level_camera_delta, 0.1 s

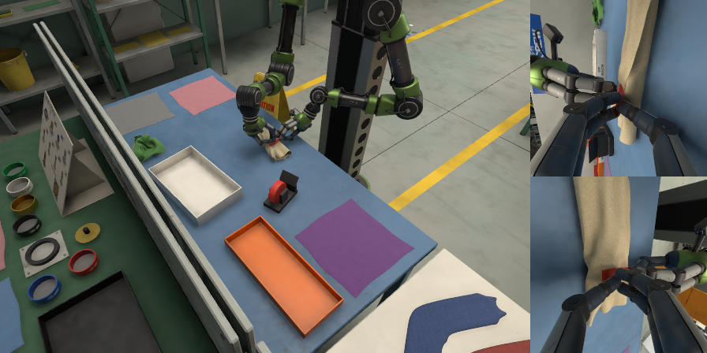R -3 893 1076, 56 80 23, 63 -59 50, 0, tips 0 -5 145, 12 4 146, -12 4 147. L 39 901 1096, -81 31 -50, 26 95 16, 0, tips 0 5 143, 12 -4 145, -12 -4 144. Base. Camera 944, -2 72 69, 100 3 0

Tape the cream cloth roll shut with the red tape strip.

R500506500t500502499i500498499m500498499 L500500500t500493497i500505498m500505498 B500500500
